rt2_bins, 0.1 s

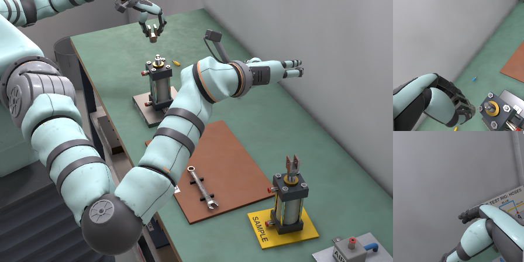R 411 -412 493, 72 57 -39, 63 -77 4, 81, tips 13 -10 103, 18 89 104, 3 90 105. L 531 202 270, 0 -1 -100, -92 38 -1, 19, tips 13 -22 104, 17 -53 105, 4 -54 105. Base. Camera -269 -1055 1066, 47 62 -62, 78 -62 -3

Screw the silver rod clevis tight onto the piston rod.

0 128 127 128 128 128 128 0 128 128 128 128 128 128 128 128 128 128 127 128 129 128 128 242 128 128 128 128 128 128 128 128 128 128 128 128
